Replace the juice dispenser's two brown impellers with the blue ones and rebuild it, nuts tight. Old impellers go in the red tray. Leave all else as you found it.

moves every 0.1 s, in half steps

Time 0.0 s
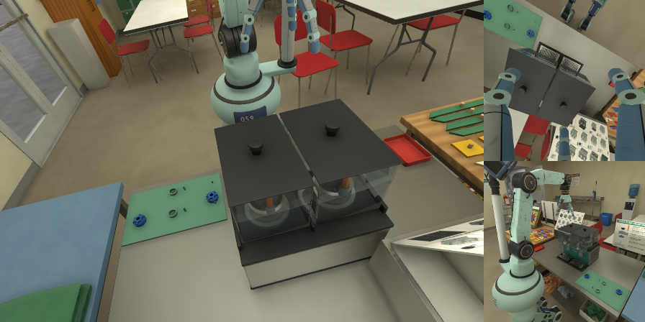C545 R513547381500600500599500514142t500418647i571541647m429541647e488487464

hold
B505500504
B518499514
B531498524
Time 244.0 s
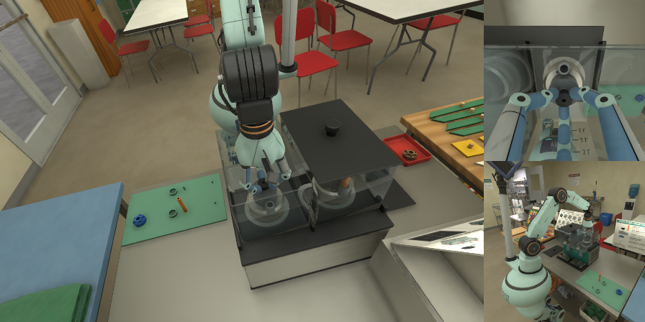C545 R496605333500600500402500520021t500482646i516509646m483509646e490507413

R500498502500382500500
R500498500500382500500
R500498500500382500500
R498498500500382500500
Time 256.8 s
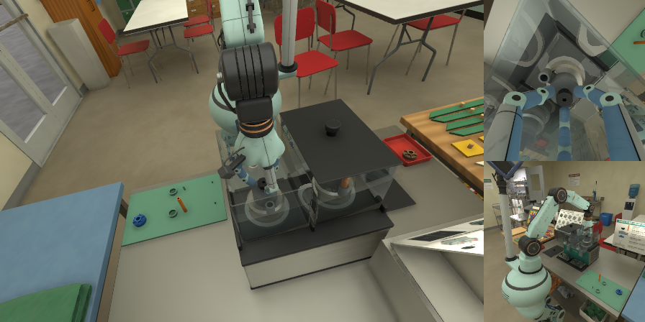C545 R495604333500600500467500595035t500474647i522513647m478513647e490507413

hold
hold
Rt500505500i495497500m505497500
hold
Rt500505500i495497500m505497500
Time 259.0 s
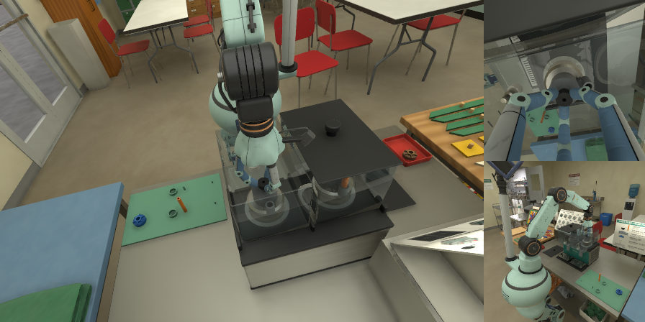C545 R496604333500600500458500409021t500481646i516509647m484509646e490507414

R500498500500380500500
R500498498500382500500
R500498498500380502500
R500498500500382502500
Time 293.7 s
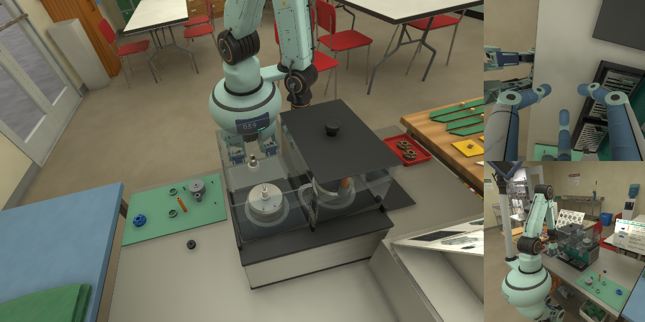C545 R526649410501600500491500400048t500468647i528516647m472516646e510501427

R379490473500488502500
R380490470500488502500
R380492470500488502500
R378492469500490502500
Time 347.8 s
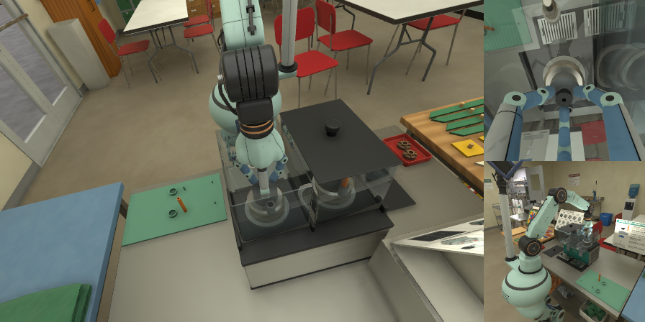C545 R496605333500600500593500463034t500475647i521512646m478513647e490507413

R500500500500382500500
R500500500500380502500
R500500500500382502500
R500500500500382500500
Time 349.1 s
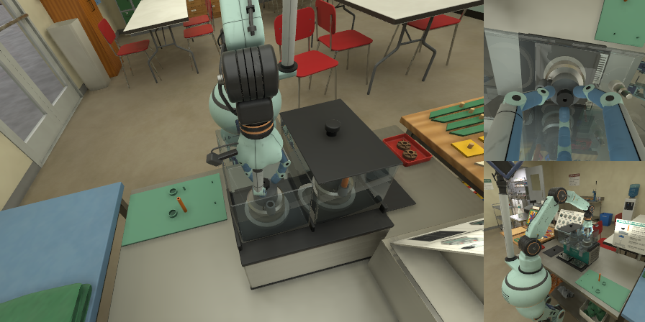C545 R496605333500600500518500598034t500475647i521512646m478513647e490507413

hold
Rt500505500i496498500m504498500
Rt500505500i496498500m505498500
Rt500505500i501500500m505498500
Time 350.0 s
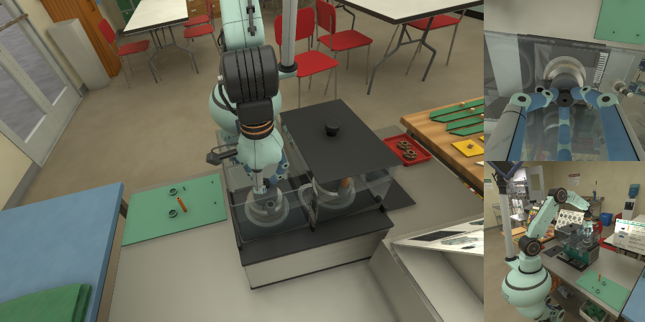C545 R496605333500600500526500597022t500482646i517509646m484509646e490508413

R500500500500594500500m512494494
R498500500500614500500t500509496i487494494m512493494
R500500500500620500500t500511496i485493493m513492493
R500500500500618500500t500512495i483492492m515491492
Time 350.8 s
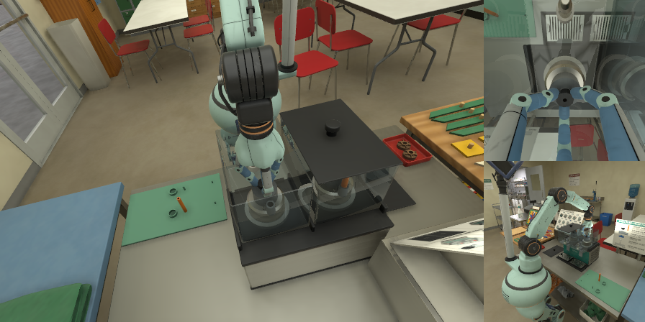C545 R495605333500600500595500469021t500482646i517509646m484509646e490507413

R502500500500620500500
R502500500500620500500
R502500500500620500500
R502500500500616498500
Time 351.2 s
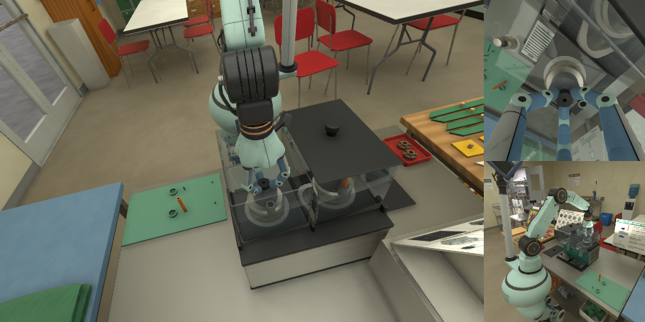C545 R495605333500600501524501403021t500482646i517509646m484509646e490508413

R502500500498616498500
R502500500498620500500
R502500498500618500500
R502500498500618500500
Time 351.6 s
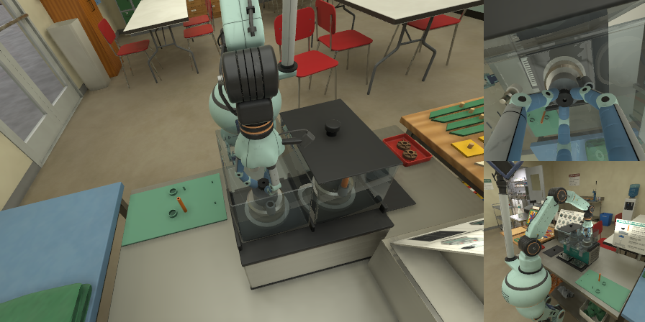C545 R495605333500600500439500421021t500482646i516509646m483509646e490507413

R502500498500618500500
R502500498500618500500
R500500498498620500500
R500500498498618500500
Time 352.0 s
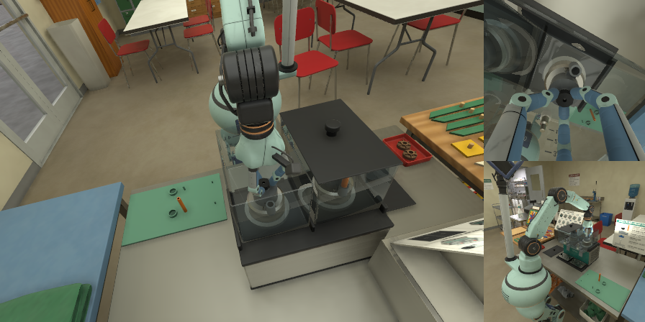C545 R496605333500600500400500498021t500482646i516510646m483509646e490507413

R500500498500616500500
R500500498500620500500
R500500498500620500500
R500500498500618500500
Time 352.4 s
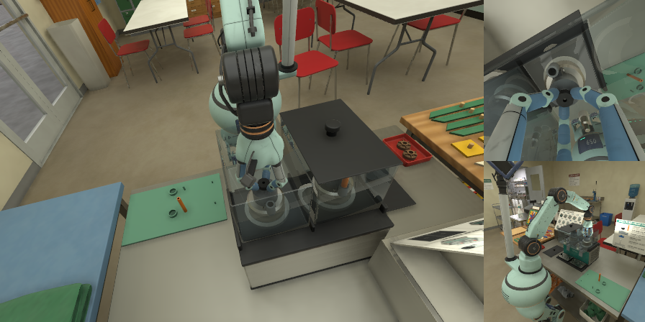C545 R496605333500600500436500577021t500482646i517510646m483509646e490508413

R500500498500610500500
R500500500498568500500
R500500500500524500500
hold
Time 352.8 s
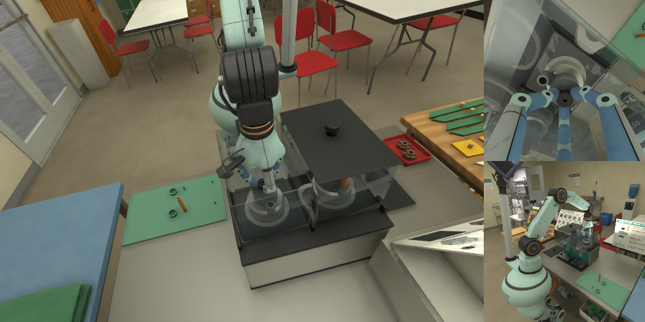C545 R496605333500600500474500596021t500482646i517510646m484509646e490508413

hold
R498500500500496500500t500509496i488493494m512494494
R498500500500484500500t500503499i496498498m504498498
R500500500500448500500t500499500i501501500m499501500
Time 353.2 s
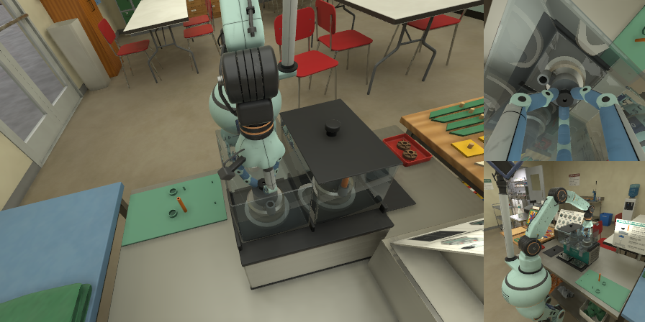C545 R496605333500600500463500593023t500482646i517511646m482509647e490508413

R500500500500412500500t500497500i503501500m498502500
R500500500500392500500t500495500i505502500m497503500
R500500500500384500500i504501500
R500500500500382500500i502501500m497501500
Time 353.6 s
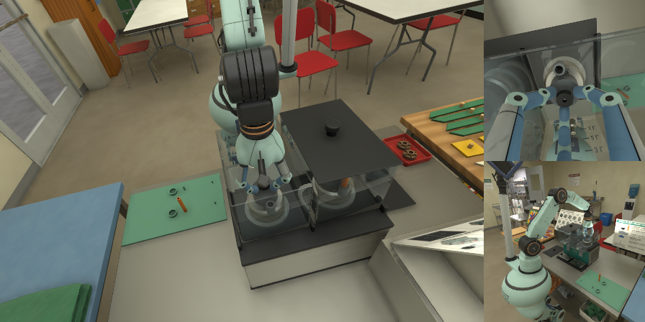C545 R496605333500600500407500537032t500477646i521512646m479512647e490508413

R500500500500382500500t500498500m498501500
R500500500500382500500
R500500500500384500500
R500500500500380500500i501500500
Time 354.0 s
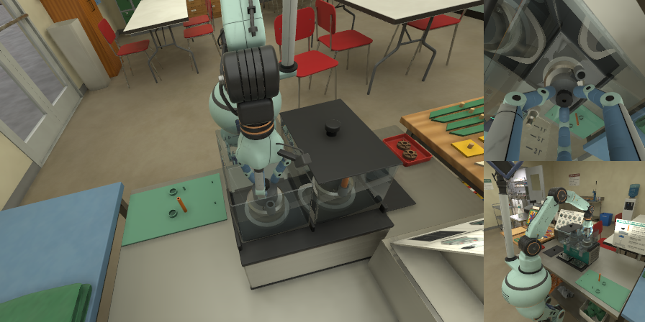C545 R496605333500600500413500451034t500475646i521513646m478513647e490507413

R500500500500382500500
R500500500500382500500
R500500500502382500500
R500500500502382500500
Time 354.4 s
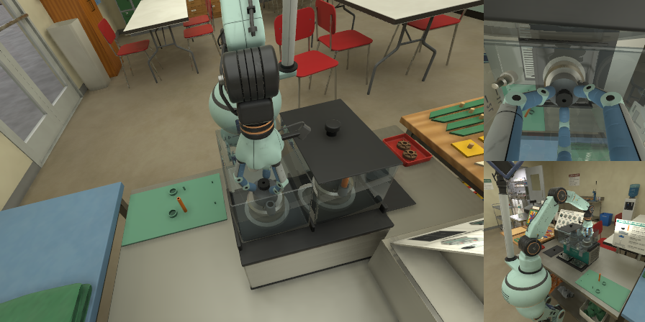C545 R496605333500600500484500401035t500475646i522512646m478513647e490507413

R500500500500384500500
R500500500500382500500
R500500500500380500500
R500500500500382500500
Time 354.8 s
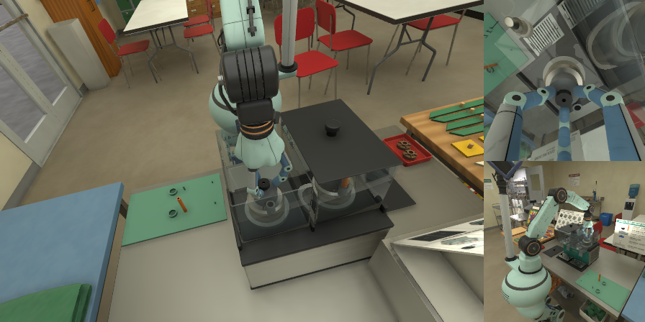C545 R496605333500600500568500426035t500475646i522512646m478513647e490507413

R500500500500384500500
R500500500500384500500
R500500500500382500500
R500500500500384502500
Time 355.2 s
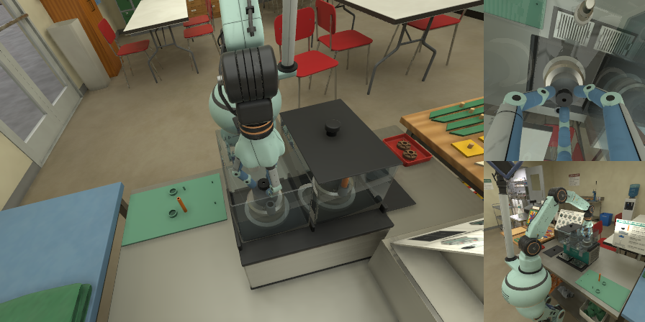C545 R496605333500600500600500506035t500475646i522512646m478513647e490507413

R500500500500390502500
R500500500500432500500
R500500500500476500500
R500500500500496500500
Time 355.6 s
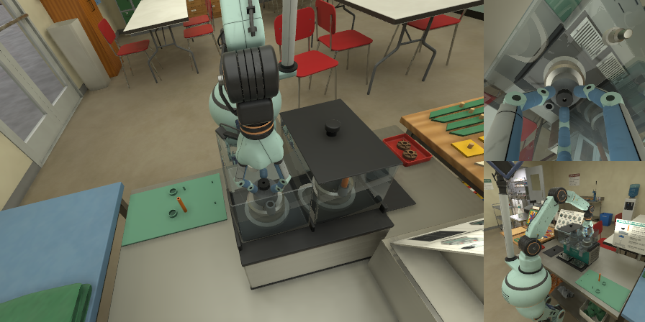C545 R496605333500600500589500546035t500475646i522512646m478513647e490507413

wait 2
Rt500504500i496498500m504498500
hold
Rt500504500i496498500m504497500
Rt500504500i496498500m505497500
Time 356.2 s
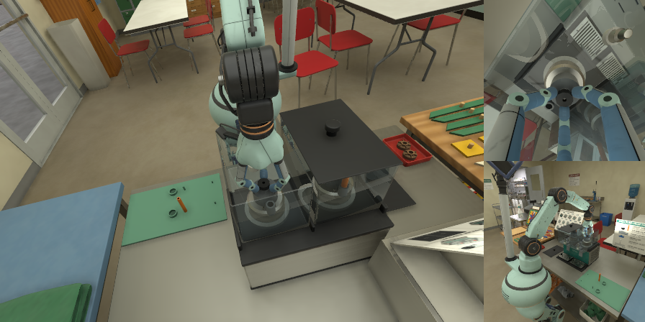C545 R496605333500600500589500546027t500479646i519511646m481511647e490508413

Rt500504500i496498500
Rt500500501i499500500m501500500
Rt500508496i489494494m512494494
Rt500517491i479488487m522487486
R500502500500508500500t500523487i472484480m529483479
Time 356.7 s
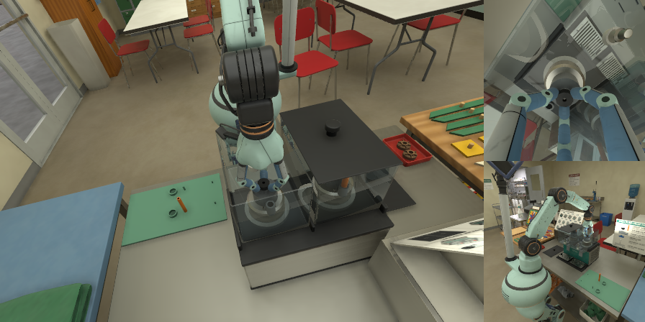C545 R496605333500600500589500546021t500482646i516510646m484509646e490508413

R500500500500548500500i473484481m527484480
R500500500500590500500t500521488m527485481
R500498502500608500500
R500498502500614500500m526486482
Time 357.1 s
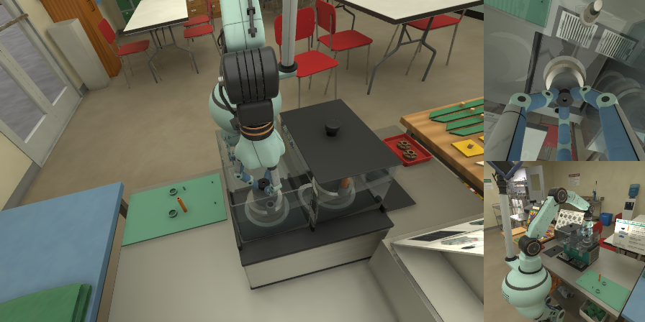C545 R496605333500600500600500502020t500482646i517509646m485508646e490508413

R500500502500614500500
R500500502500610500500
R502498502500598500500
R502498500500586500500
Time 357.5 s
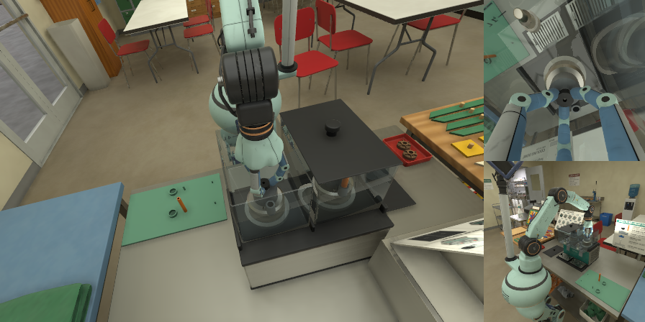C545 R495605333500600500562501422020t500482646i516509646m485508646e490508413

R502498500500582500500
R502498500498580500500
R502498500498580500500
R504498499500580498500
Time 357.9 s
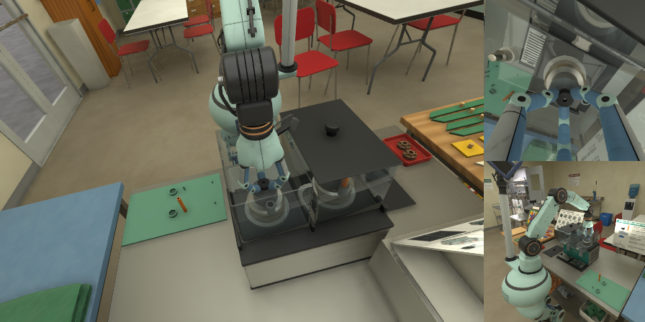C545 R495605333500600500506500400020t500482646i517509646m485508646e490508413

R504498499500580498500
R502498500500580500500
R504498497498580500500
R504498497498580500500
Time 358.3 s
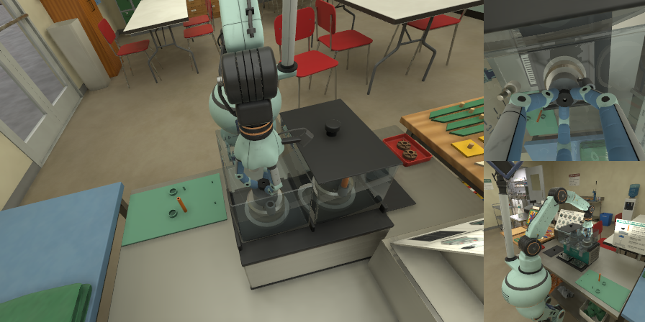C545 R495605333500600501454501411020t500482646i516509646m485508646e490508413

R502498498500580500500
R502498498500580500500
R502498498498580500500
R502498498498580500500
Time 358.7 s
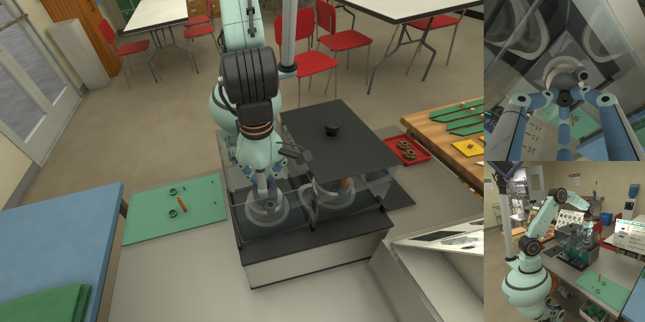C545 R495605334500600500409500460020t500482645i517509646m485508646e490507413

R501498496500580500500
R501498496500580500500
R501498496498580500500
R499498496498580500500
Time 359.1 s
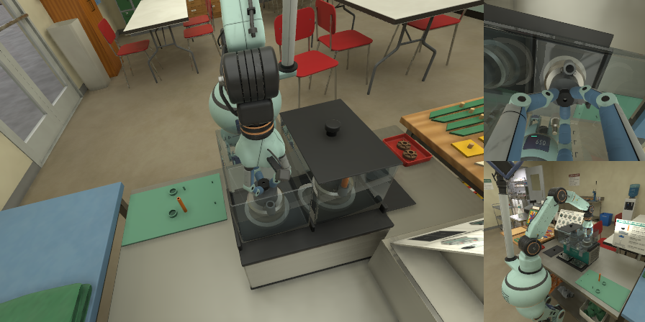C545 R496605334500600500402500519020t500483645i518508646m486510646e490508413

R499498496500580500500
R499498496500576500500i470488482
R497498494498558500500i469489481m522482483
R497498494498540500500
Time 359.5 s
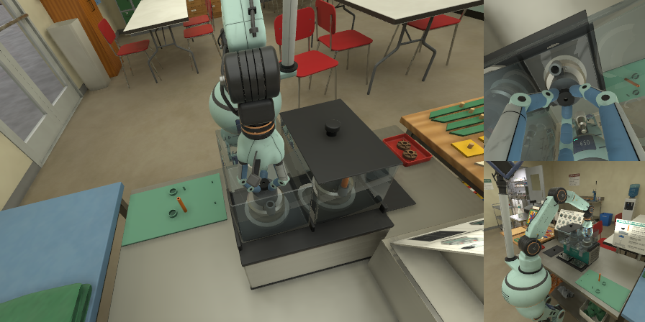C545 R496605334500600500425500566020t500483645i520506646m489512645e490507413

R497498494500530500500i468490481m520480484
R498500498500488500500i467491481m519479484
R498500500
Rt501520489i466492481m519478484
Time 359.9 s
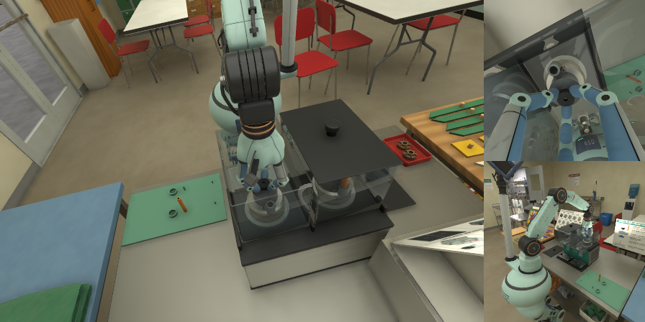C545 R496605334500600500426500567020t500483645i520506646m488511645e490507413

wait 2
R498502498t500511495i483494492m511490493
Rt500500499i500499500m501500500
Rt500498500i502501500m498501500
R498498498t500496500i503502500m496501500
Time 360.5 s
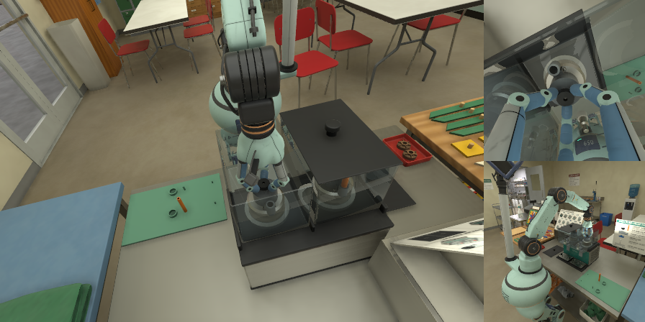C545 R496605334500600500425500567025t500480646i522507646m487513646e490507413

R500478498t500497500i502503500m496501500
R500454500500494500500
R494430503500470500500m498501500
R487414507500446500500t500499500i499502500m496500500
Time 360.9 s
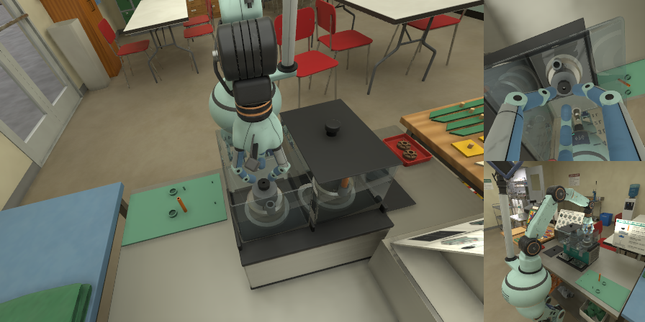C545 R495594334500600500416500555030t500477646i523509646m483514646e490505416

R470418512502434500500t500498500i499503500m496500500
R451436520502432500500t500498501m496500501
R426464531500434500500m497500501
R406486539500434500500
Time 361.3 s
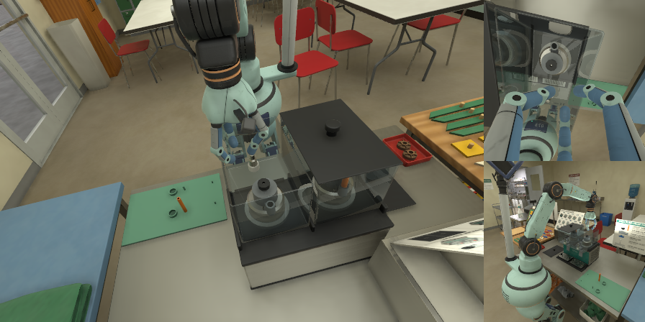C545 R482582339500600500400500507034t500475647i522512646m479513647e486499423

R396498543502434500500t500499500i500501500
R391504546502432502500
R392520543500432502500
R400540542500432500500
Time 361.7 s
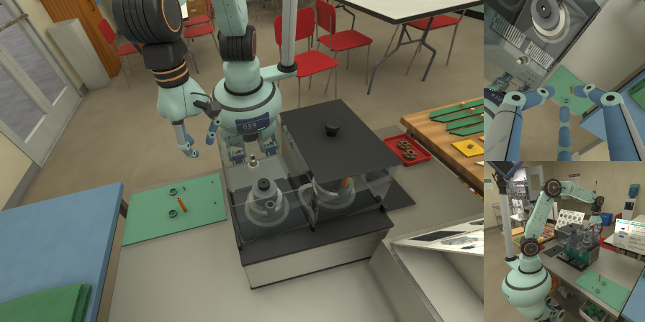C545 R459585349501600500410500457035t500474646i522513646m478513647e479496430

R415564535500434500500
R428586528500432502500
R439598524500432502500
R443602523500432502500
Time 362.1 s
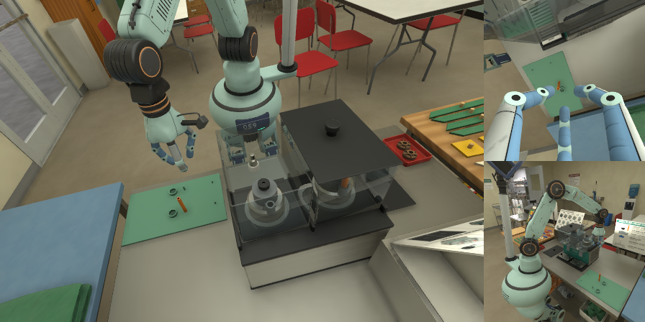C545 R443604355501600500442501418035t500474646i522513646m478513647e473498427

R445602523500434502500
R445602523500434502500
R445602523500434500500
R443604523500432500500
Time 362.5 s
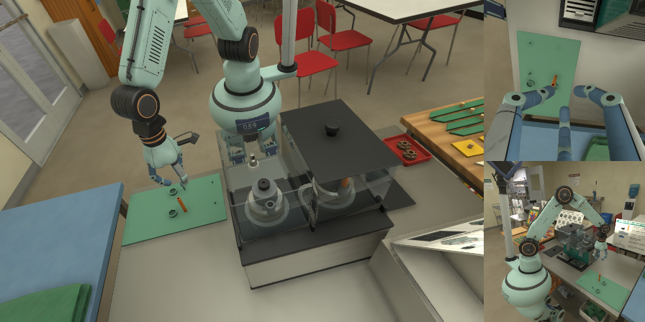C545 R431627361501600501489501401035t500474646i522513646m478513647e465505419

R445604521498432500500
R453604519498434500500
R466592515498442502500
R482578510500452502500
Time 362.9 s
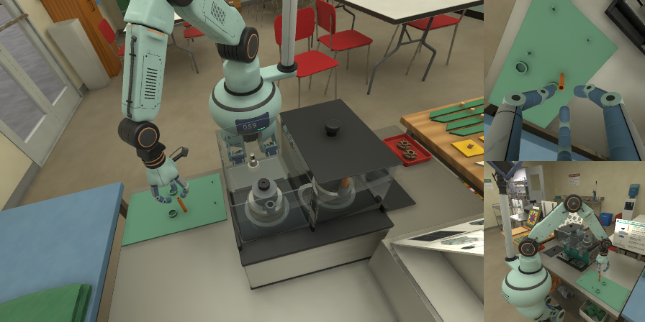C545 R422648365500600500535500406035t500474646i522513646m478513647e455517410

R493558503500472502500
R498542500
R500524500
hold
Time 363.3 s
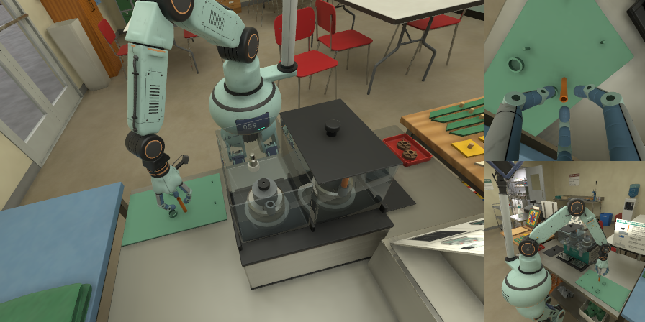C545 R421656365500600501542501409035t500474646i522513646m478513647e452523406

hold
hold
R503500504
R503500507
R501500506498500498500
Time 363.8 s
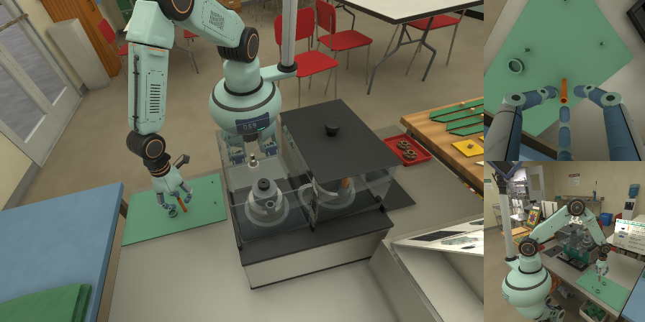C545 R422656366500600501542501409035t500474646i522513646m478513647e452522406

hold
R500500500500500500500
hold
hold
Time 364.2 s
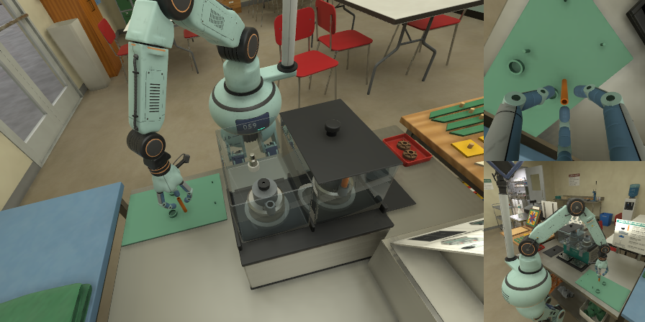C545 R422656366500600500542500409035t500474646i522513646m478513647e452522407

Rt500505500i496498500m504497500
hold
Rt500505500i496498500m505497500
Rt500505500i496498500m505497500
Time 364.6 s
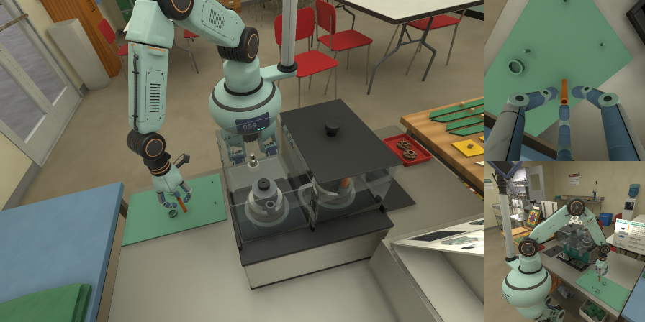C545 R422656366500600500542500409026t500479646i519511647m482511647e452522407

Rt500505500i496498500m505497500
Rt500505500i496498500m505497500
Rt500505500i496497500m505497500
Rt500505500i496497500m505497500
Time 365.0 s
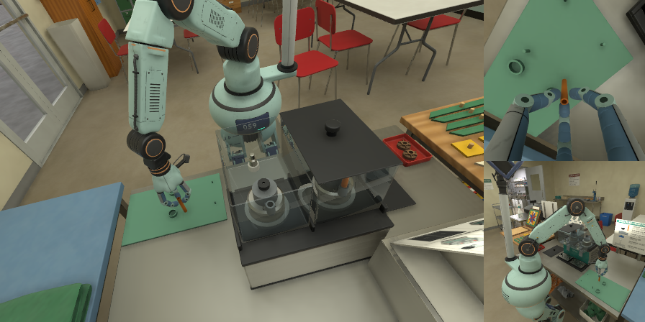C545 R422656366500600500542500409014t500486647i514508647m488507647e452522407

Rt500505500i496497500m505497500
Rt500505500i495498500m505497499
Rt500502499i497499499m504498498
Rt500505497i493496496m508495495
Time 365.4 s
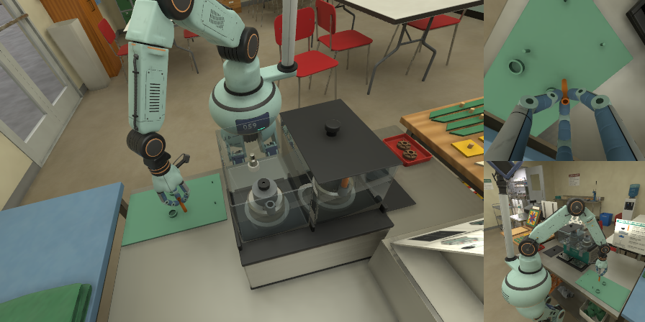C545 R422656366500600500542500409009t500488647i512507648m490506648e452522407

Rt500508495i490494493m511493492
R500500500m510494494
R500496500t500507496
R500478500t500505498i494497497m507496496
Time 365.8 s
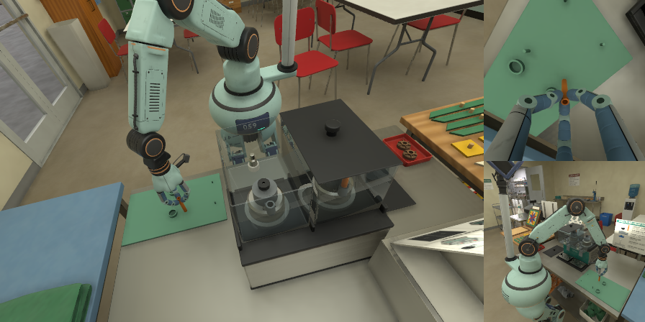C545 R422655366500600500542500409007t500489646i511506646m491505647e452522407

R502456500
R507434497500502500500
R515418491500504500500
R533406481500504500500
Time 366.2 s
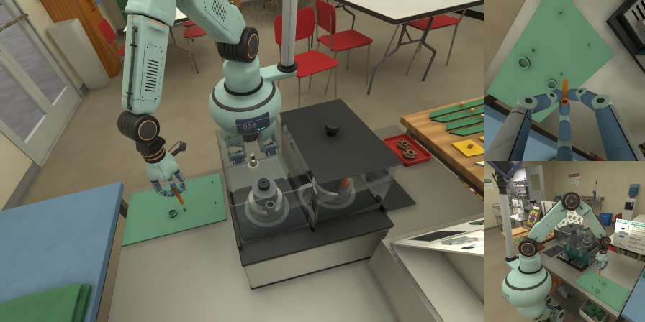C545 R424640364500600499540500408008t500488647i512506646m491505647e456513412

R550404474502504500500t500506497i493496497m508495496
R559400468502506500500t500507496i492495496m509495495
R559400466500506500500t500508496i491495495m510494494
R557402467500506498500t500507496
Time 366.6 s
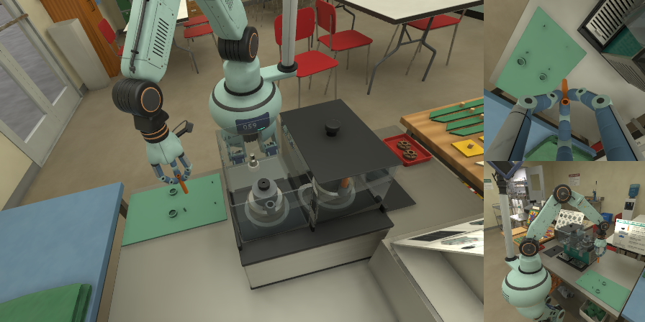C545 R437618357499600499537500407007t500489646i512506646m491506647e467504420

R557402469
R559400466502504500500
R559402466502506500500
R559402466
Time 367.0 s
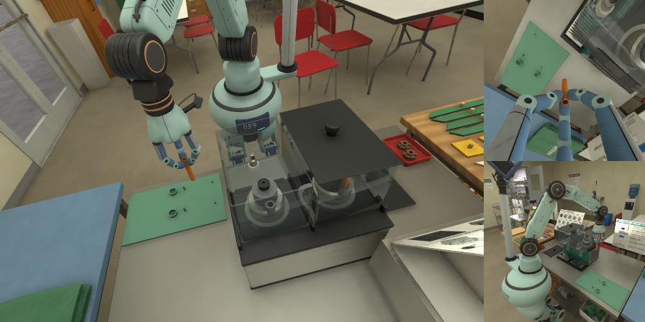C545 R450595350500600500533500406007t500489646i512506646m491505647e474498426

R557402467500504498500
R557402469500506498500
R559402466500506500500
R562414463500504500500
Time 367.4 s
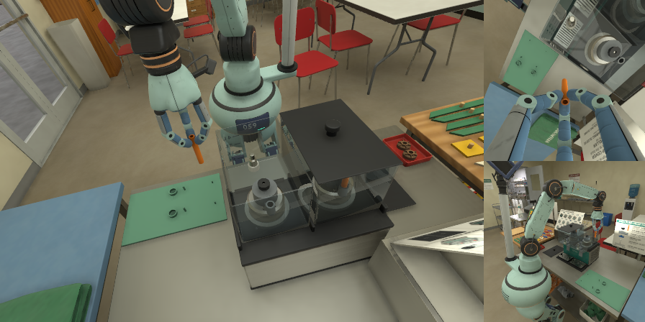C545 R463574342499600500530500404007t500489646i512506646m491505647e479497428

R568432460500504498500
R583462453500504498500
R593492445500506500500
R597526442
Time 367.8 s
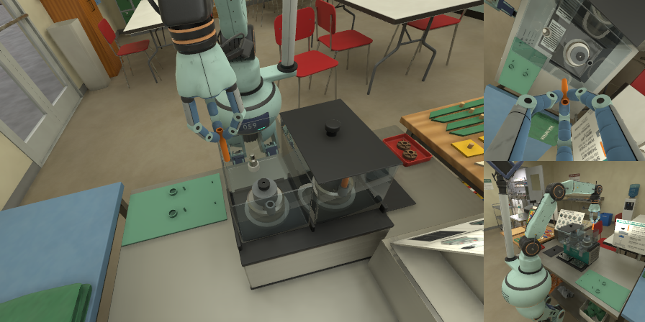C545 R481567332499600500526500403007t500489646i512506646m491505647e484501421

R595548445500504498500
R579560454500506498500
R561566466
R535560479500502498500
